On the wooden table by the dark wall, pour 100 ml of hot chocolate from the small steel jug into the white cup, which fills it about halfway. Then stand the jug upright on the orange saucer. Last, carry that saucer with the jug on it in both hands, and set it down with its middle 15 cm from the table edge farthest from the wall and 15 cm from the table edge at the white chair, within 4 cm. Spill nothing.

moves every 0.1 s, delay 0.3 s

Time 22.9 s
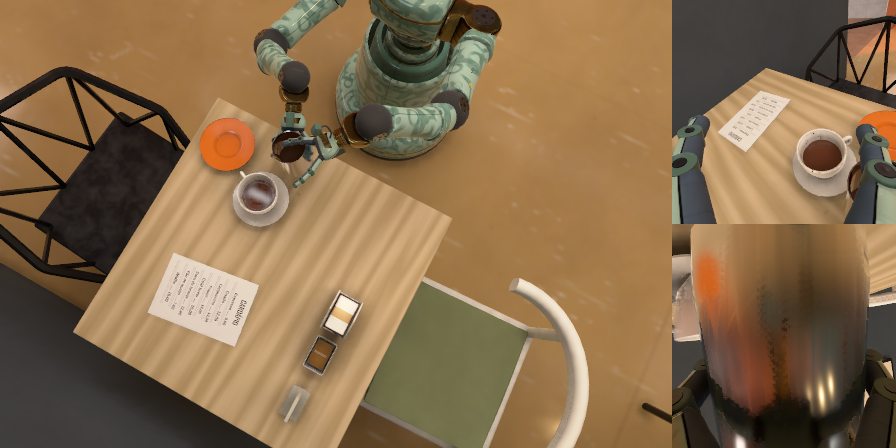C580 R473770336497545411599492492064t500463596i500538597e457792416 L478727317412531464474532591083t500550596i500451597e560752356

R457497516500488501500
R457499511500488501500
R459501507500489501500
R464504505500491501500
R471506503500492500500
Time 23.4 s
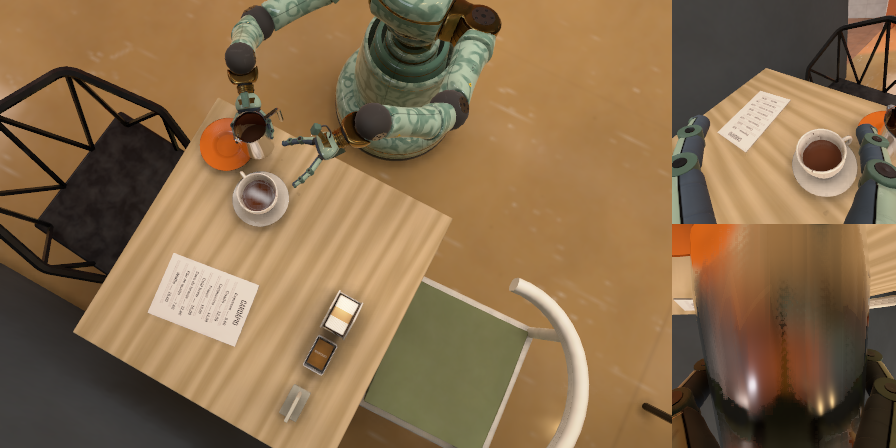C580 R453769345514542410599497514064t500463596i500538597e448791432 L478727317412531464474532591083t500550596i500451597e560752356

R479506501500494500500
R487506501500497501500
R495504501500499501500
R499502501
hold
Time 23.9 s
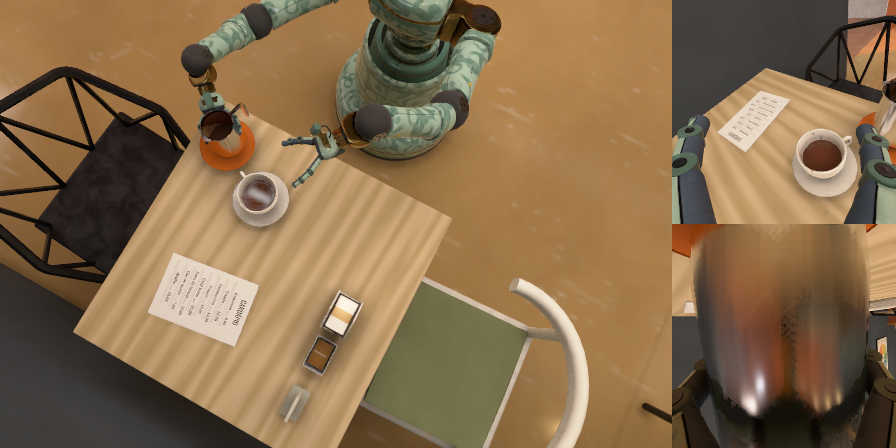C580 R434771347529542414595497530064t500463596i500538597e448788431 L478727317412531464474532591083t500550596i500451597e560752356

hold
hold
R502499501500499500500
hold
R503500501
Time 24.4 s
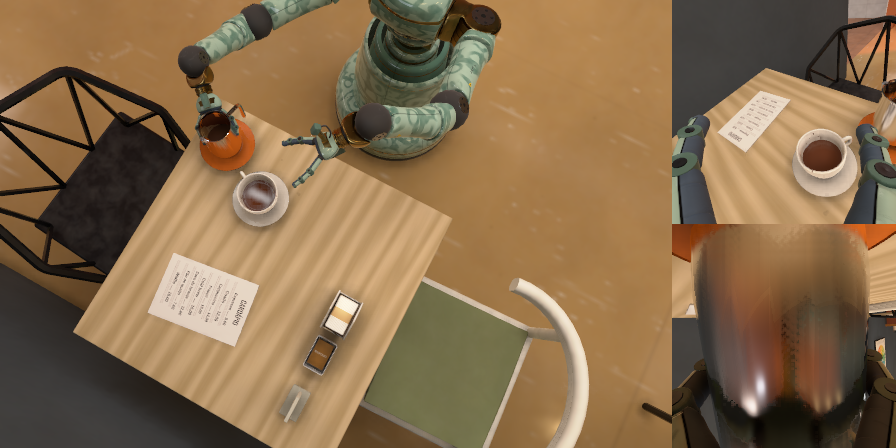C580 R432773347529542414595497531064t500463596i500538597e448788431 L478727317412531464474532591083t500550596i500451597e560752356

R504502501
R505504502
R505506503
R504506502
R502505501
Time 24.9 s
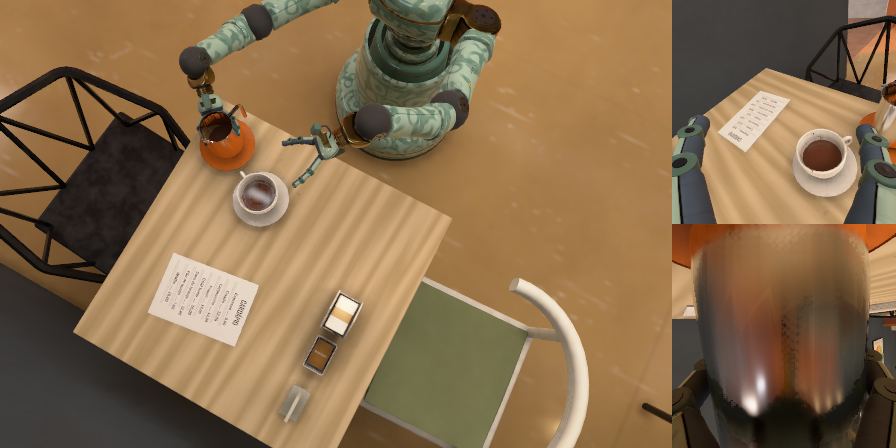C580 R433774347530542414595497532064t500463596i500538597e448789431 L478727317412531464474532591083t500550596i500451597e560752356

hold
R502501501
hold
hold
R501500500
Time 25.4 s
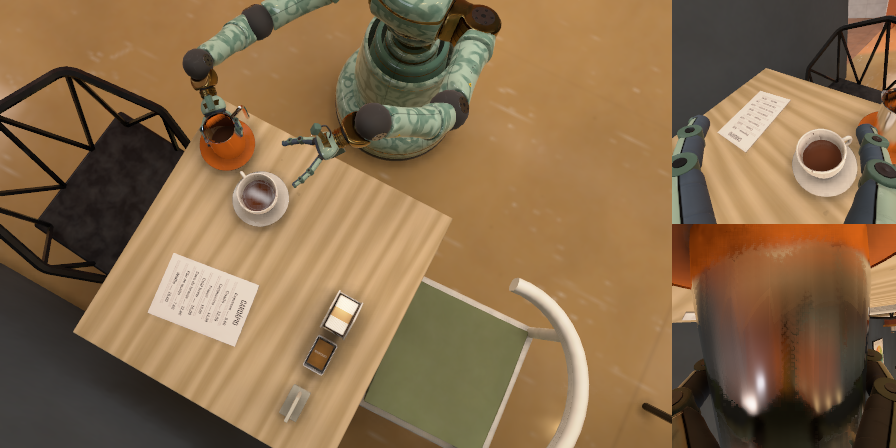C580 R434777348530542414595497532064t500463596i500538597e448791432 L478727317412531464474532591083t500550596i500451597e560752356

hold
hold
R502499501
hold
hold
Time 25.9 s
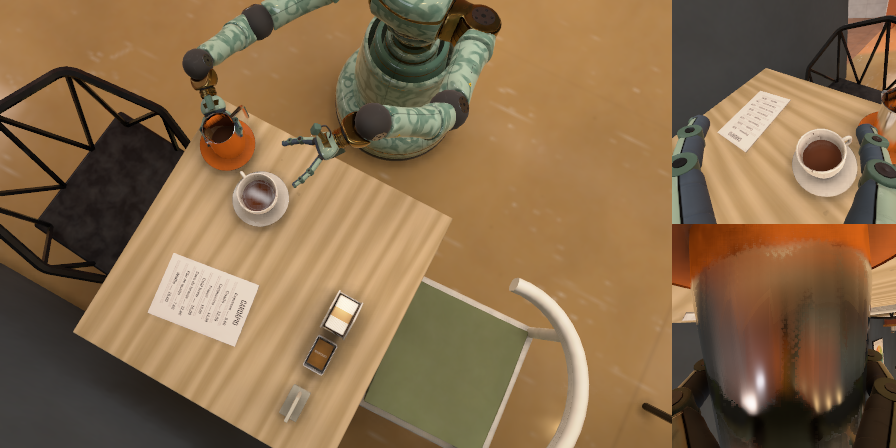C580 R434777348530542414595497532064t500463596i500538597e448791432 L478727317412531464474532591083t500550596i500451597e560752356

hold
R501499500t500524498i500463494
Rt500508501i500487501
Rt500499500i500501500
Rt500497500i500502501
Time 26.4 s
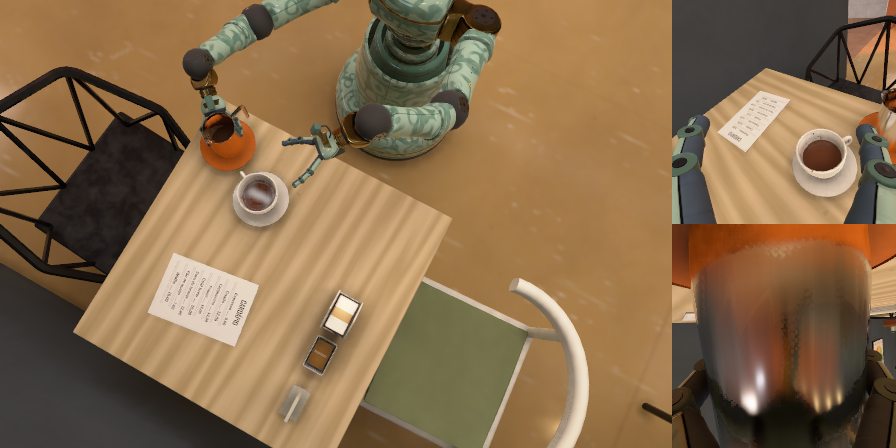C580 R434777348530542414595497532064t500463596i500538597e448791432 L478727317412531464474532591083t500550596i500451597e560752356

Rt500495500i500503501
Rt500489500i500508500
Rt500490500
Rt500494500
Rt500499500i500501500
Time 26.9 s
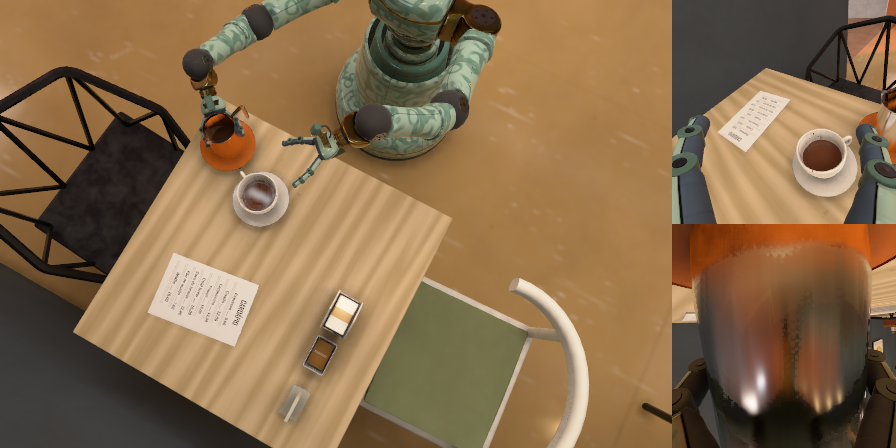C580 R434777348530542414595497532075t500458596i500543597e448791432 L478727317412531464474532591083t500550596i500451597e560752356

hold
hold
R501499504
R499499507
R495499513
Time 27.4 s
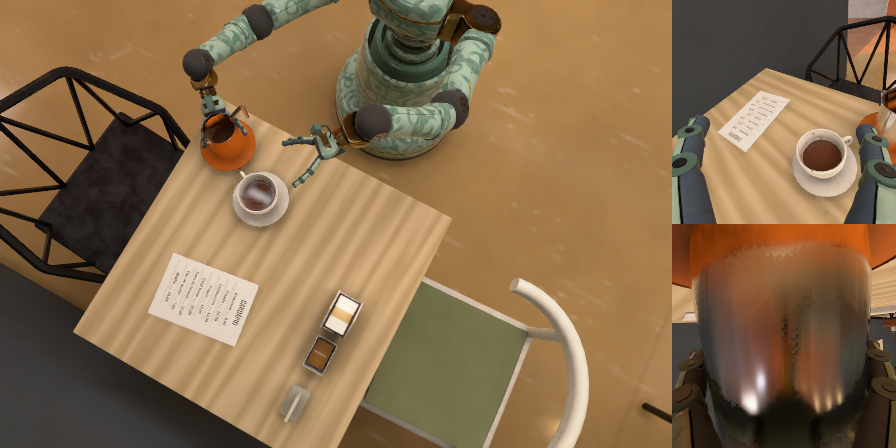C580 R434777348530542414595497532083t500450596i500550597e448791432 L478727317412531464474532591083t500550596i500451597e560752356

R492498519
R490495523
R490493524
R492493520
R495494514
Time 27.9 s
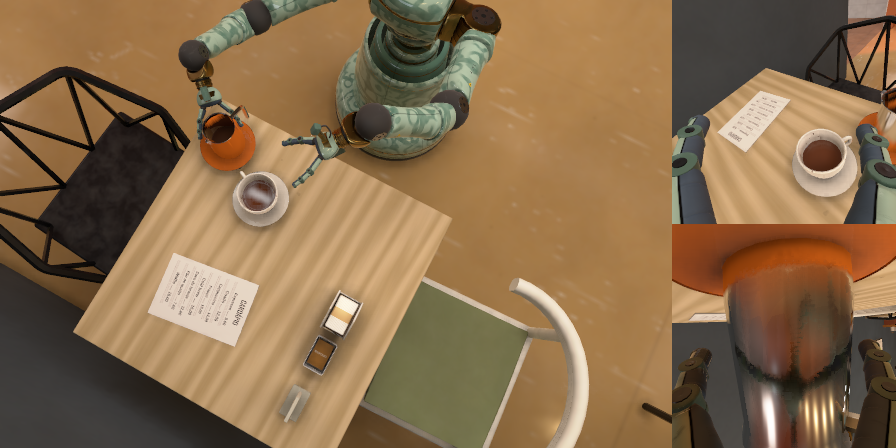C580 R431777354530542414595497532083t500450596i500549597e447792436 L478727317412531464474532591083t500550596i500451597e560752356

R498497507
hold
R502499501
hold
hold
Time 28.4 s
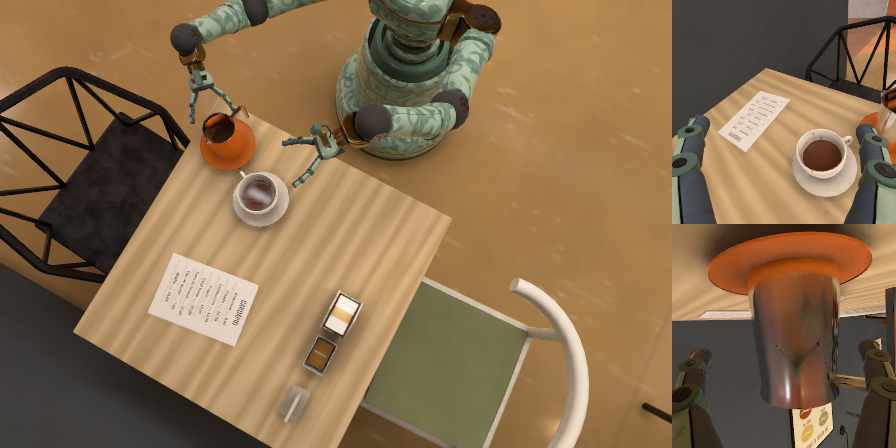C580 R427775362530542414595497532083t500450596i500549597e445791442 L478727317412531464474532591083t500550596i500451597e560752356

hold
hold
hold
R502499500
hold
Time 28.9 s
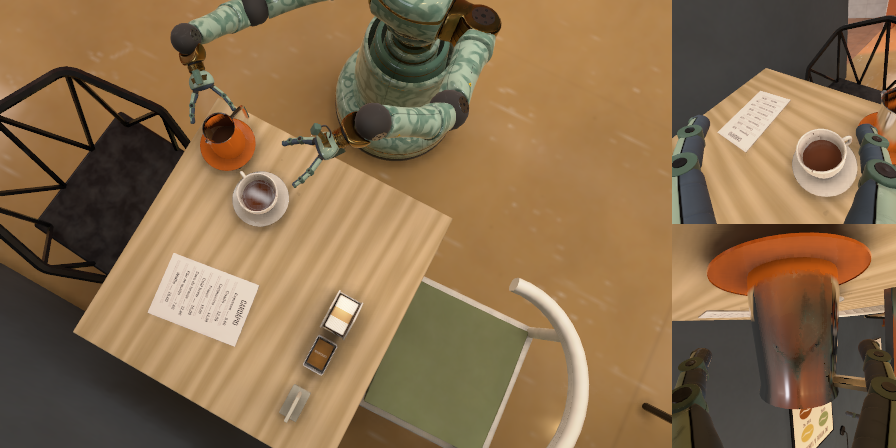C580 R427775362530542414595497532083t500450596i500549597e445791442 L478727317412531464474532591083t500550596i500451597e560752356

hold
hold
R501499501500501499500t500509500i500488500 L501501502498501499500t500491500i500512500
R500499501501502498500t500513500 L500504503496502498500t500488500
R499500501502503496500t500512500i500489500 L498509505494503497500t500489500i500511500
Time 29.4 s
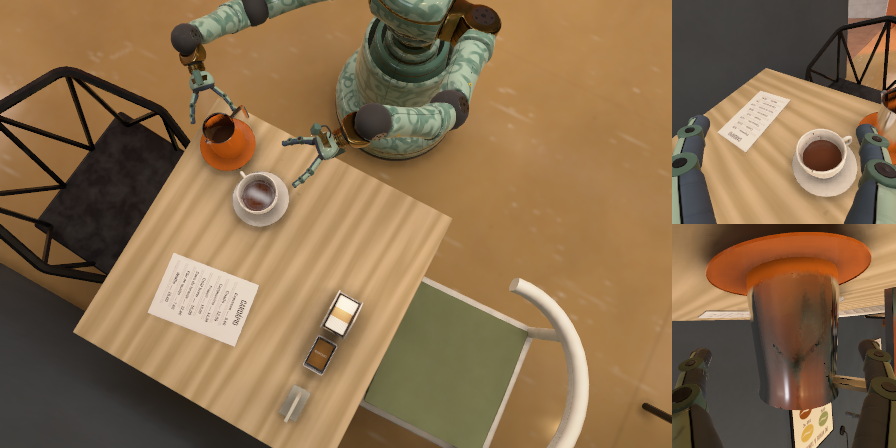C580 R427775361530542414595497532083t500450596i500549597e445791442 L478727317412531464474532591083t500550596i500451597e560752356

R498501501503504494500t500508500i500490500 L497513507491505496500t500492499i500510499
R497501502503504492500t500506500i500489500 L495516509489506495500t500493500i500511500
R496501502503505491500t500505500i500489500 L494517510487507494500t500494500i500511500
R496501502504506491500t500505500i500489500 L494518510486507494500t500495500i500512500
R496501502504506491500t500506500i500488500 L495519510486507494500t500494500i500512500
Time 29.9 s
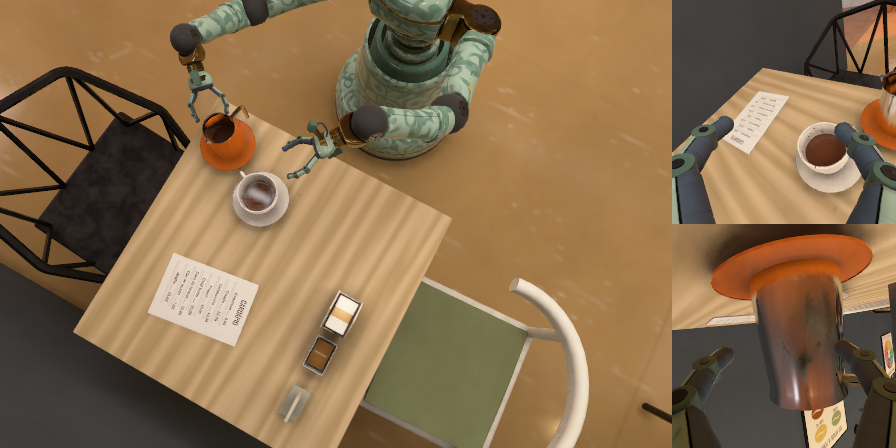C580 R426775362529542414596489527058t500465597i500534597e445791442 L476731320412532466482544588058t500535596i500467597e561754355

R496501502504505490500t500507500i500488500 L494519510487508494500t500493500i500512500
R496501502504505490500t500508500 L494518510487508494500t500492500i500506500
R497501502504506491500t500510500i500494500 L494518510486507494500t500489500i500506500
R497501502504506491500t500512500i500496500 L494519510486507494500t500488500
R496501502504505491500t500507498i500488496 L494519510486507493500t500492498i500514495
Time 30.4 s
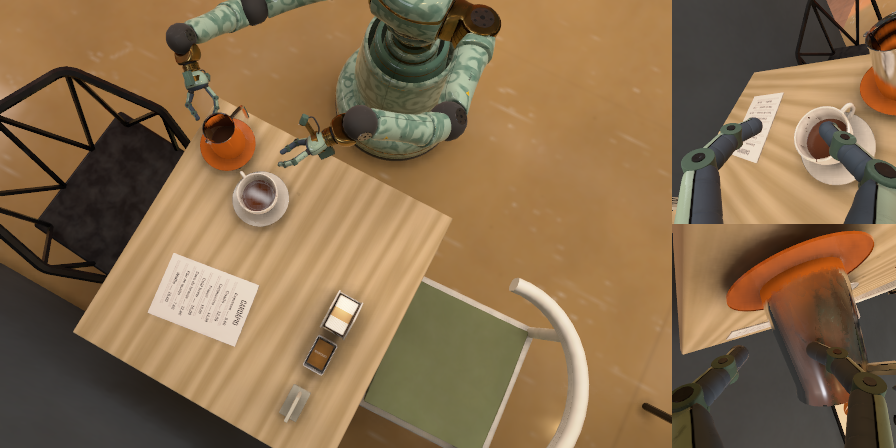C580 R423776362528544415594470516032t500474597i500517597e445790442 L472742325411534470500566575031t500525597i500483597e562760354

R496501502503505491500t500504500i500499500 L494518510486507493500t500496500i500502500
R497501502503506491500t500502500i500501500 L494518510487508494500t500490496i500513494
R497501502504506491500 L494519510487508494500t500499501i500495502
R496501502504506491500 L494519510486507494500e497503500
R496501502504505491500t500501500 L493518510486507494500
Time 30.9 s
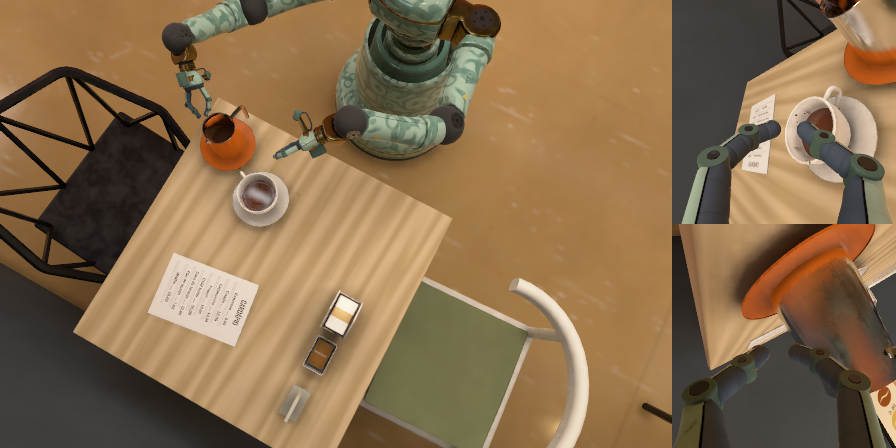C580 R420778363527545415588453503012t500486596i500509596e445789442 L468752330412538472518582554009t500513596i500493595e561765353

R496501502504505491500 L494518510487507494500
R496502502504506490500 L494519510487507493500
R497501502504506490500 L494518510486507493500
R497501502503505491500 L494518510486508494500
R497502501503505492500 L494518510486508494500
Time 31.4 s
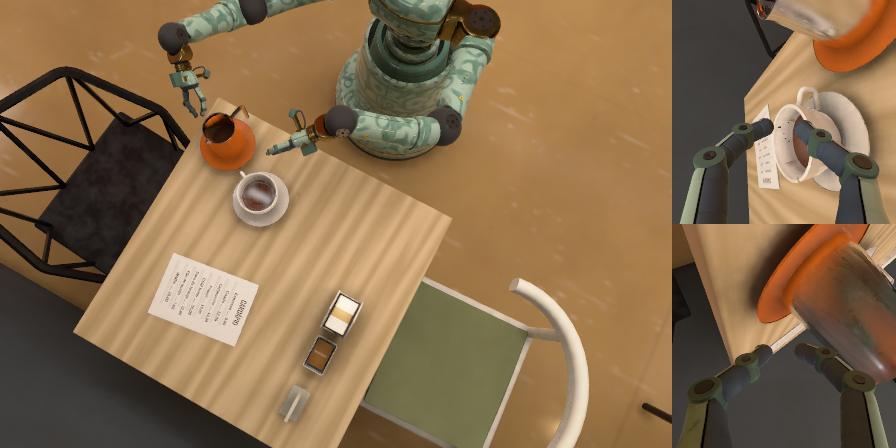C580 R417779364526547416579439490013t500488596i500511597e444788441 L464763335413542474535589529012t500512597i500489597e560767353

R497502501504505492500 L493518510487507494500
R499503500503505492500 L493518510487507494500
R500505499502504494500 L494518509487507494500
R502507498502502496500 L494517507488506494500
R503508497502502497500 L494516506490505495500
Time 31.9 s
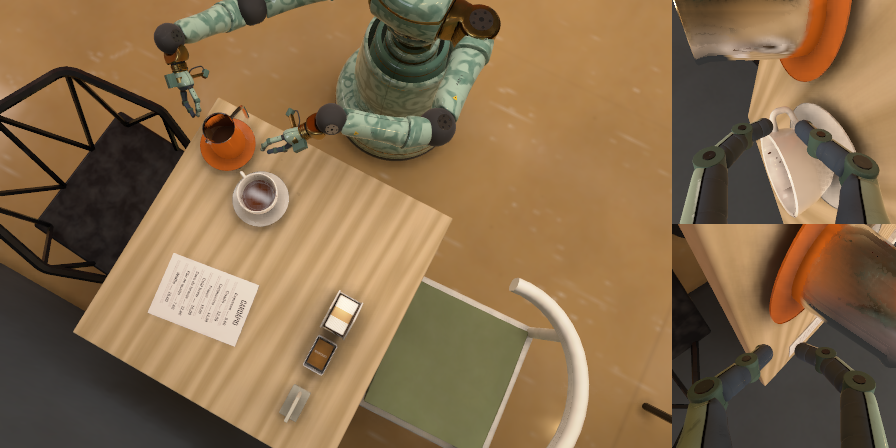C580 R415780364526549417566428478013t500488596i500511597e444787440 L459774340415546475548588500013t500512597i500488597e558770354

R504508496501502497500 L494515504492504496500
R505508496501502498500 L494514501493504497500
R504507497501501498500 L494512501494503498500
R503506497500501498500 L496510501495502498500
R503504498 L498506500497502499500
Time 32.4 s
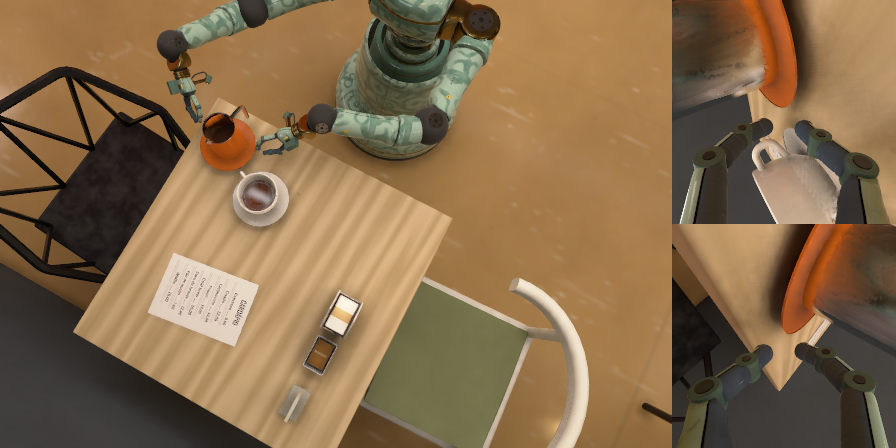C580 R415785363526550417559424473013t500488596i500511597e445789440 L456782343417549474555581479013t500512597i500488597e554772355

R503502499500500499500 L499503500498501499500
L500501501
hold
R502499501
hold
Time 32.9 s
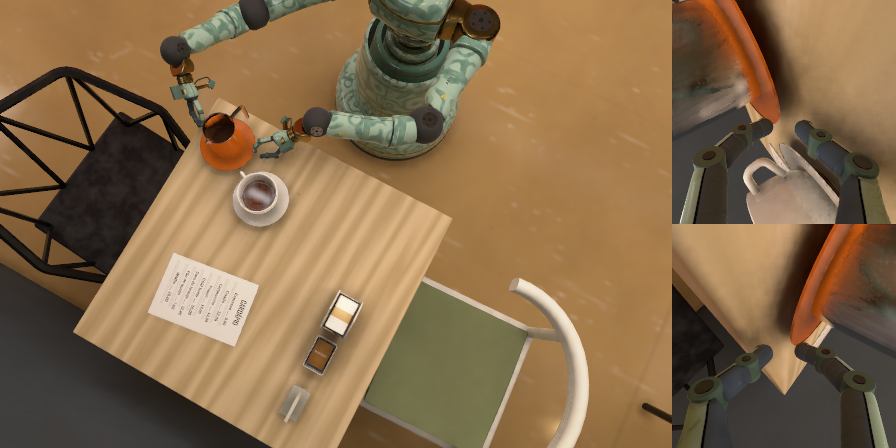C580 R416788361526549417556422471013t500488596i500511597e446791439 L453788343418550474556577470013t500512597i500488597e551774357

hold
hold
hold
L502499500
hold
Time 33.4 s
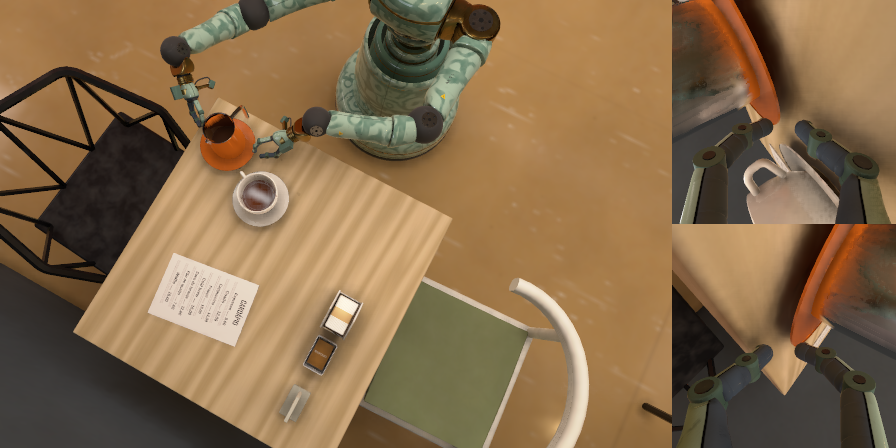C580 R416788361526549417556422471013t500488596i500511597e446791439 L453788343418550474556577470013t500512597i500488597e551774357

hold
hold
R503499499 L499499501
R504500498501501501500 L497500501
R506500495 L494501500
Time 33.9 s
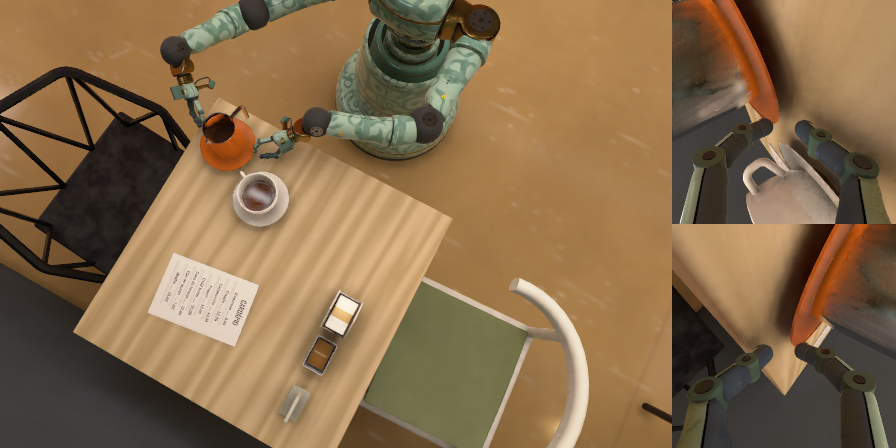C580 R416788361526549417556422471013t500488596i500511597e446791439 L453788342418550474556577471013t500512597i500488597e551774357

R507499493 L492501500500501501500
R507499492 L490500501
R507499492 L490500501500500500500
R506499493 L493499500
R505499496 L496499500
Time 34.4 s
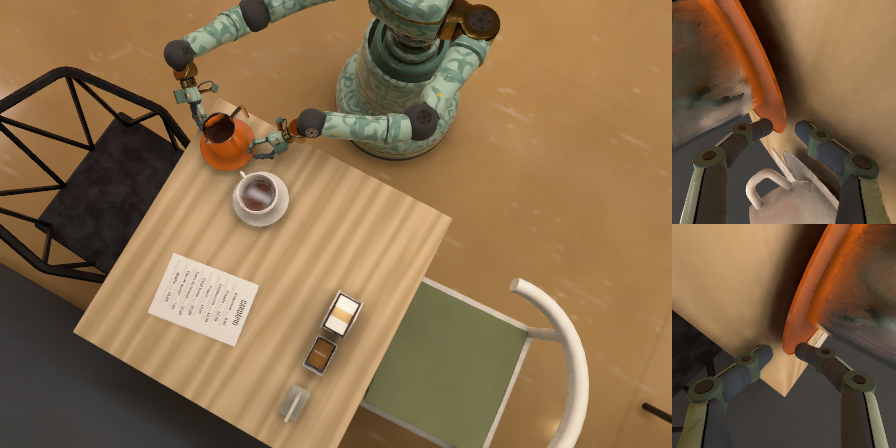C580 R418788358525550417556423470013t500488596i500511597e446791438 L449788342417550474556577470013t500512597i500488597e548774358

hold
R502499500
hold
hold
Rt500505500i500495500 Lt500494500i500506500
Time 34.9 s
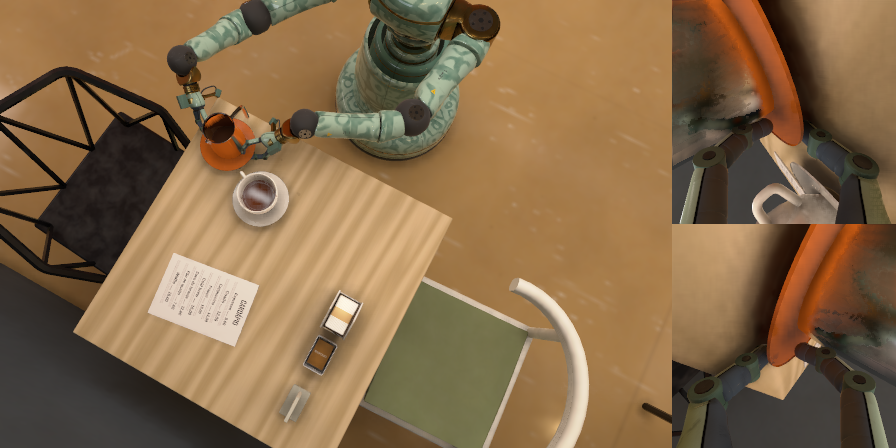C580 R420789356525550417556423470013t500488596i500511597e447791436 L446789342417550474556577470013t500512597i500488597e544774361

hold
Rt500505500i500495500 Lt500494500i500506500
Rt500499500i500495500 L501498501t500500499i500506499
Ri500495500 Lt500496498i500503498
Rt500503499i500497500 Lt500490495i500511494
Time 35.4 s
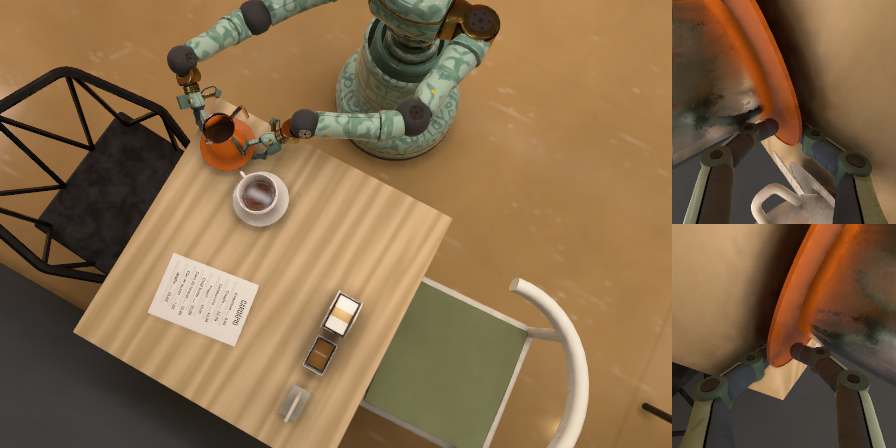C580 R420789355525550417556423470006t500490597i500508597e447791436 L446789342417550474556577470005t500509597i500493597e544774361

Rt500510496i500491495 Lt500484492i500516490
Rt500516493i500483489 Lt500486494i500514492
Rt500519490i500478484 Lt500489495i500511494
hold
Rt500519489i500477483
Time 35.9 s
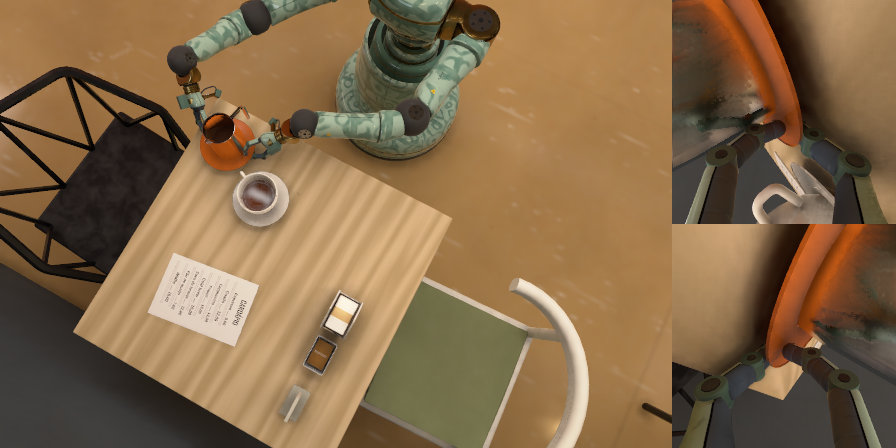C580 R420789355525550417556423470002t500491597i500504597e447791436 L446789342417550474556577470001t500508597i500496596e544774361

Rt500520488i500476481
hold
hold
Ri500476482
hold
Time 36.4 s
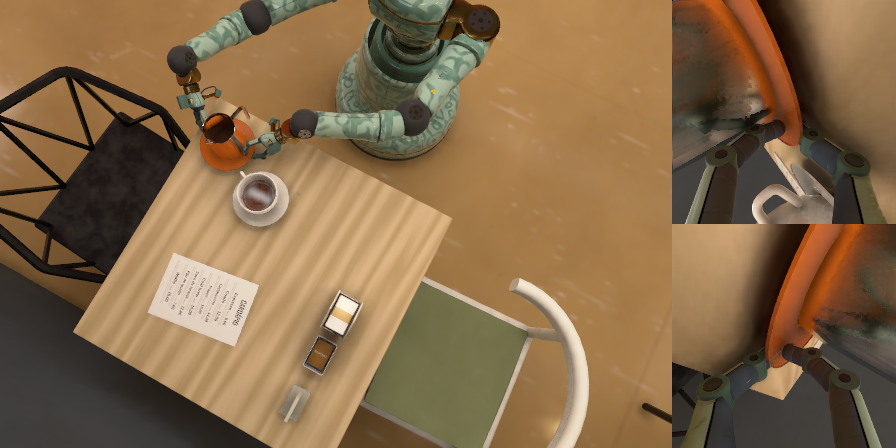C580 R420789355525550417556423470001t500492597i500504596e447792436 L446789342417550474556577470001t500508597i500496596e544774361

L503498502
hold
hold
hold
R501498501499500501500 L502498501499500501500
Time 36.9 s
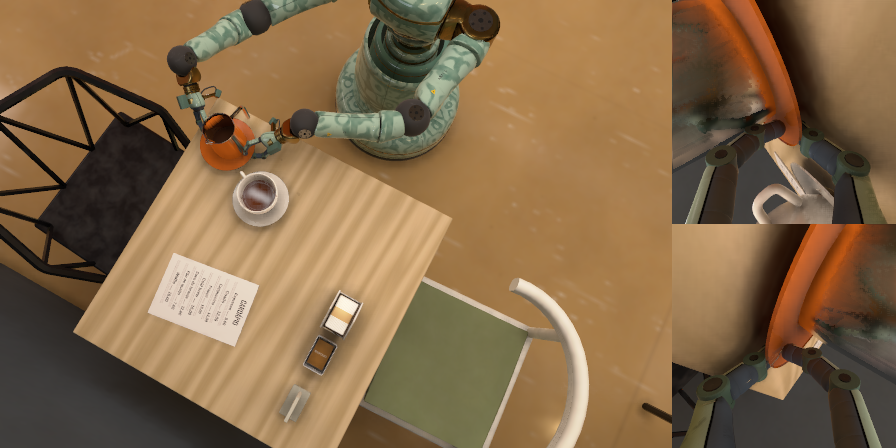C580 R420789355525550417556423470001t500492597i500504596e447792436 L446789342417550474556577470001t500508597i500496596e544774361

R501497501498500502500 L502497501498500501500
R502497501497500503500 L502497501496500502500e500497500
R502496502496501503500 L502495501495500503500
R502494502496501503500 L502493502496500502500t500488494i500512494
R501493501497500502500 L502493501497500501500t500486493i500514492
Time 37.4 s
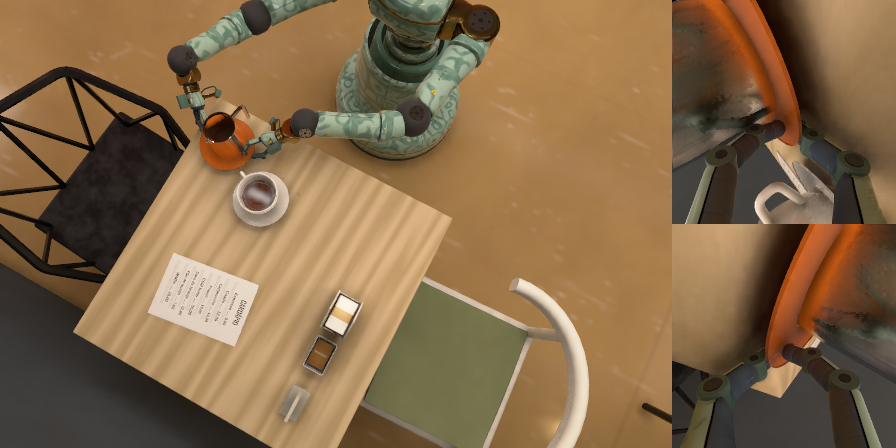C580 R420788355524549416557423472001t500492597i500504596e447792437 L446788342417548473555577469001t500508597i500496596e544774361

R501493500 L502494501t500484492i500517490
R502494500 L503495501t500483491i500519488
Lt500481489i500522486
L502498501t500480487i500524483
hold
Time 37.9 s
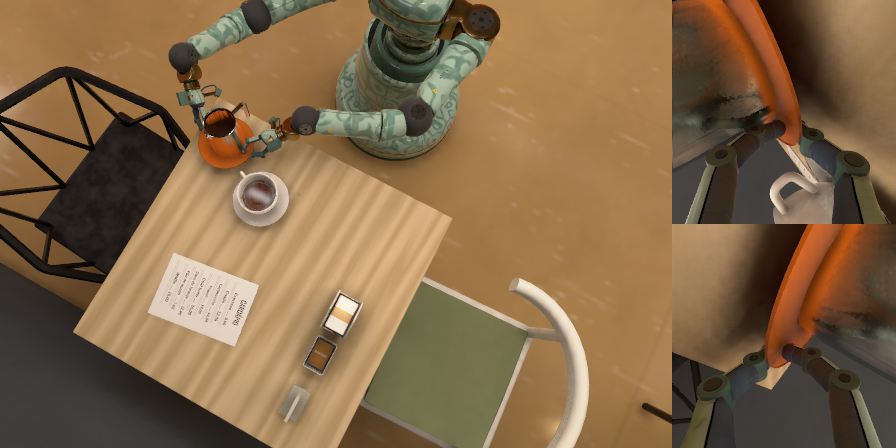C580 R420786355523545413559423476001t500492597i500503596e447793438 L446786342415544471553577464001t500508597i500496596e545772360

hold
hold
R502498501501500500500 L503498501501500499500
R504497502502500499500 L504497501502500499500
R507495502503500499500 L507495502502500499500
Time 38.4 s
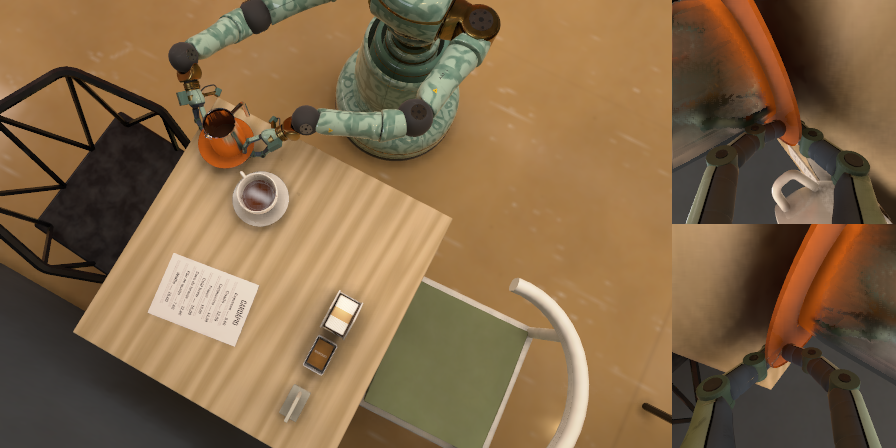C580 R420785355523545413559423476001t500492597i500503596e447792438 L446785342415544471553577464000t500507597i500496596e545772360

R511492503503500499500e498496503 L512493503502500498500
R516490504502500500500 L517490504502500498500
R521487506502500500500 L522486506i500523484
R525484507 L526485507
R527484507 L528484506
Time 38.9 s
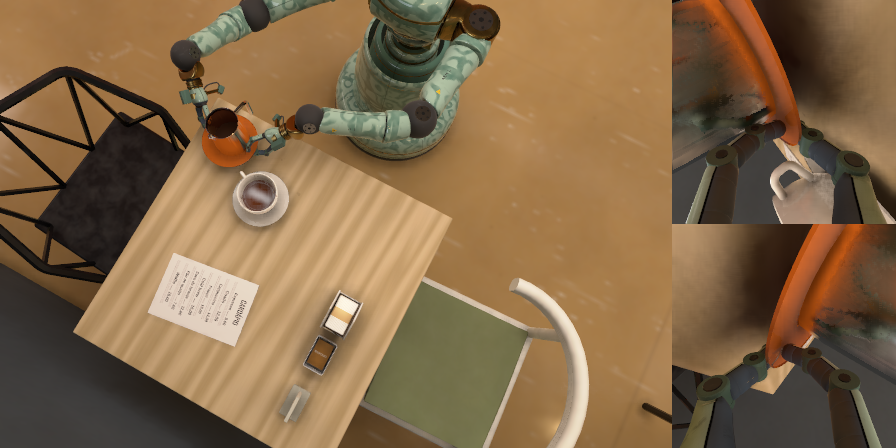C580 R423784356524547415558423473001t500492597i500504596e446791439 L449783343416547473554577467001t500507597i500496596e547771359

R529485505 L529484505
R531486502 L531487502
R533489498 L533490498
R534492493 L535492493e530497492
R536494489 L536494489e534499493
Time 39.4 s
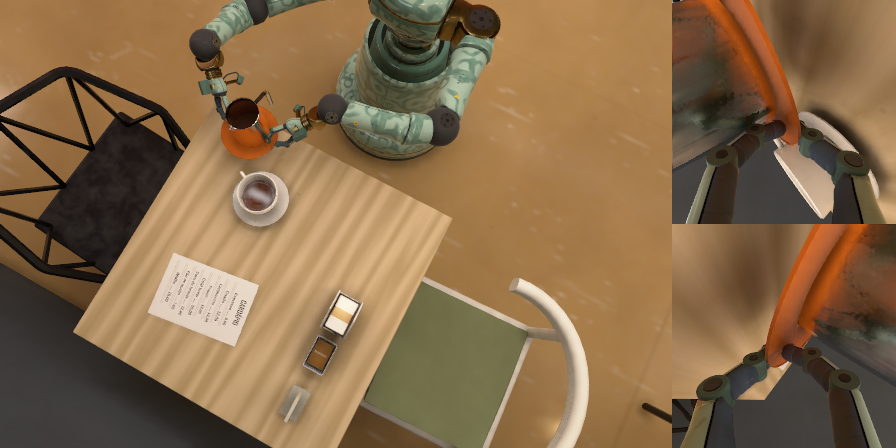C580 R437776359524549416557423472001t500492597i500503596e445792444 L463776346416548473554577468000t500507597i500496596e559768353

R537497486 L537497486e533500495
R538499485 L538499484
R538499484 L538499483500500499500
R537499482 L537500482
R535500479 L535500479
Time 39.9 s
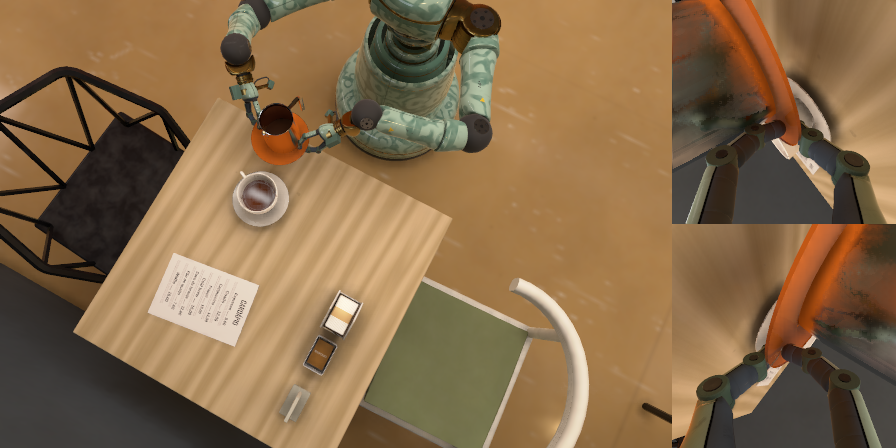C580 R456774353524549416557423472001t500492597i500503596e446792440 L482773340416548473554577468000t500507597i500496596e577767349

R532501476t500521487i500477483 L533501476
R529502472 L529502472
R526503469 L526503469
R524504467 L524504467
R523505466 L523505465
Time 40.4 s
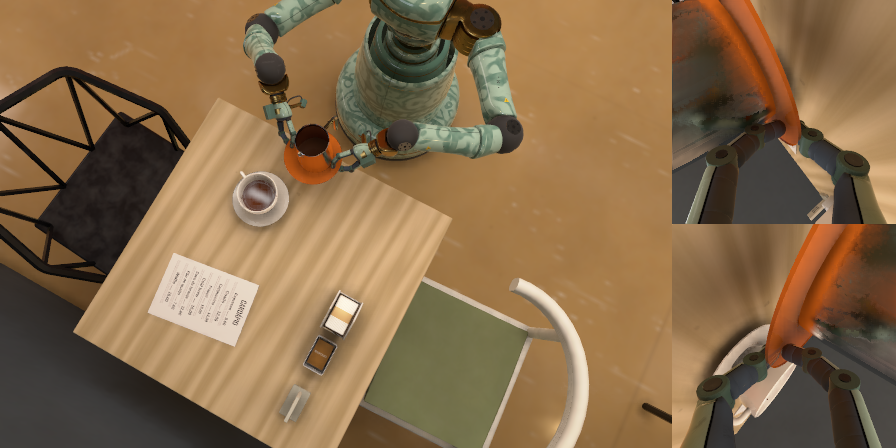C580 R473774343524549416557423472001t500492597i500503596e451793427 L499774330417548473555577468001t500507597i500496596e595770350

R522505465 L522505464
R521504464 L522505464
R521505464 L522504465
R521505465 L522505465e492503497
R521505467 L521505466e490502497
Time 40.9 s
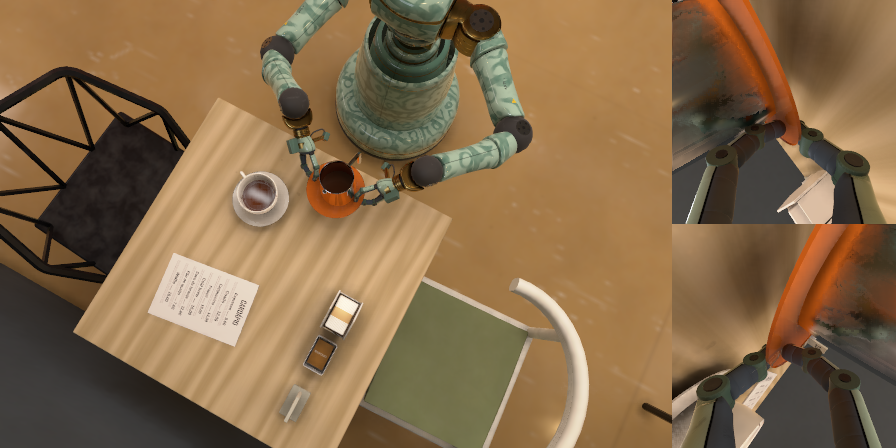C580 R487778322524549416557423472001t500492597i500503596e462791411 L513777309417548473555577468001t500507597i500496596e602773351

R520505469 L520505468e487502497
R519507473 L519506473
R517508478 L518507478
R515509484i500477484 L515509483
R512510489 L512510488
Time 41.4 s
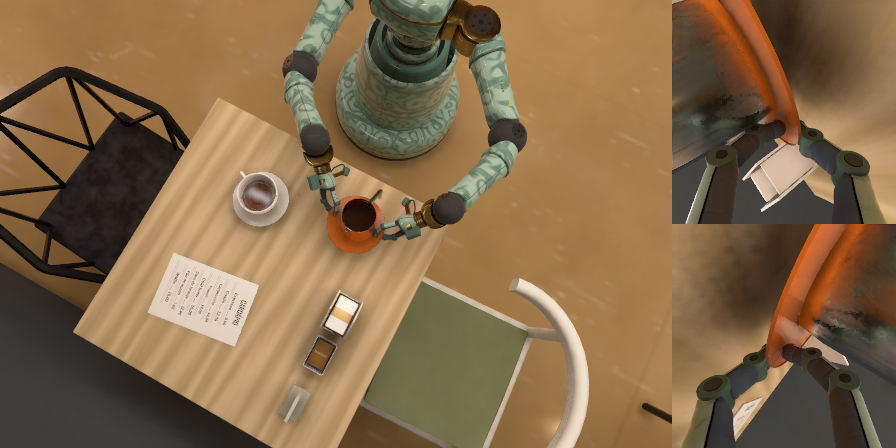C580 R498781305524549416557423472001t500492597i500503596e477786397 L524781291417548473555577468001t500507597i500496596e600775350

R509510494 L509509494
R506508497 L506508497501500499500
R504506500501500500500 L504506499
R502504502 L502504501
R501502502501500500500 L501501502500500499500
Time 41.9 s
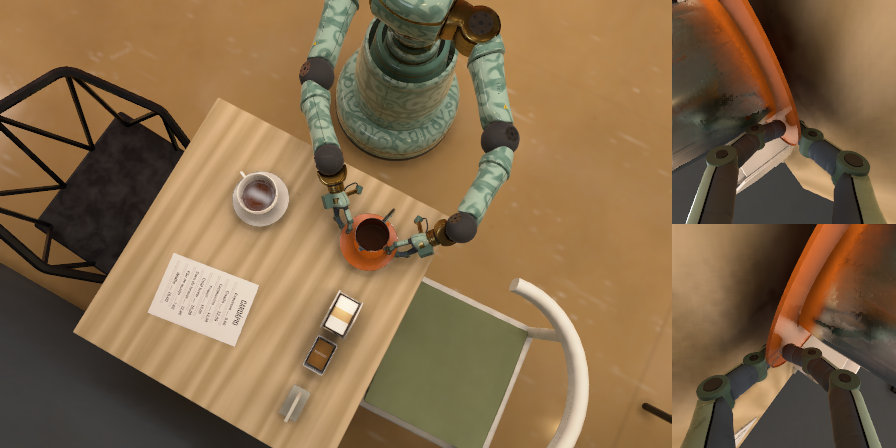C580 R506787295524549416558423472001t500492597i500504596e487784392 L532787282417548473555577468000t500507597i500496596e596777350

R500500502501500500500 L500499502
Li500522485
hold
hold
hold
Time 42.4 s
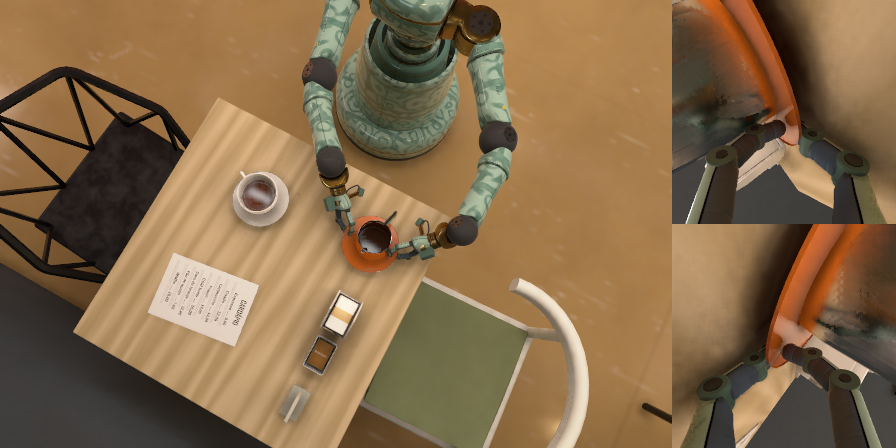C580 R507789295524550417557423471001t500492597i500504596e489784392 L533789281417549474555577469001t500507597i500496596e595778350

R500500502500500500500t500516491i500482489 L500499503501500500500t500484491i500518490
Rt500506498i500493497 Lt500494497i500506497
Rt500499500i500501500 Lt500501500i500499500
Rt500497500i500503500 Lt500503500i500497500
Rt500495500i500505500 Lt500505500i500495500
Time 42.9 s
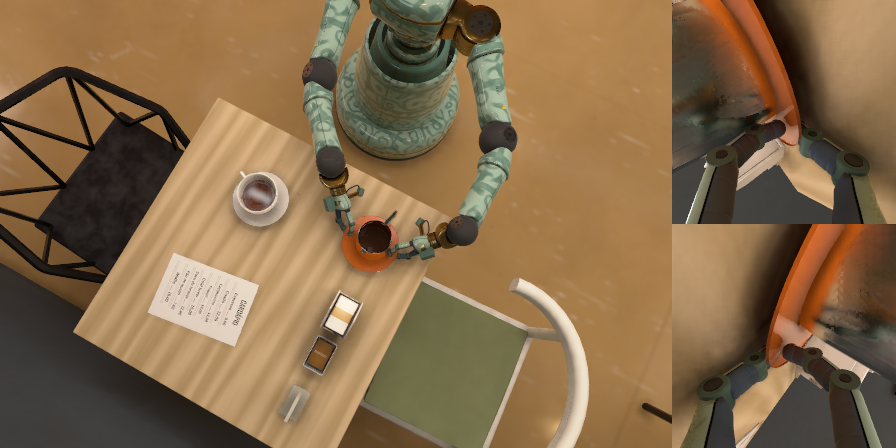C580 R507789295525550417557423471001t500492597i500504596e489784391 L533789281417549474555578470001t500508597i500496596e595778350

Ri500504500
Rt500498500 L500499502t500502500i500496501
hold
R499499503
R498499505 L502499502i500499500
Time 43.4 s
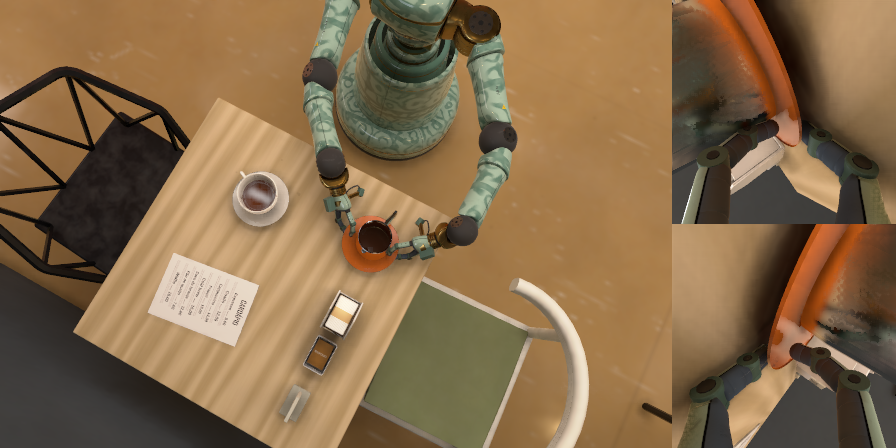C580 R507789294524550417557423471009t500489597i500508596e489784391 L533789281417549474555578470009t500512597i500492596e595778350

R497499507 L505499502t500501500
R495498511t500498500 L510498503
R493497515 L514497503
R492493516 L516493503
R492490516t500501500i500502500 L516490503i500499500
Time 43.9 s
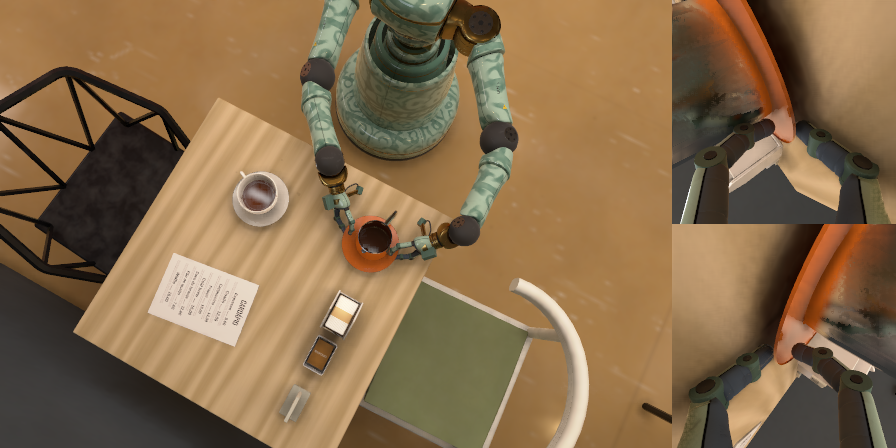C580 R506789296524550417557423471010t500488596i500510596e488785392 L534789281417549474555578470011t500512596i500490597e595778350

R494489513 L513489503
R496491509 L508490502t500499500
R498494505 L504494502
hold
hold
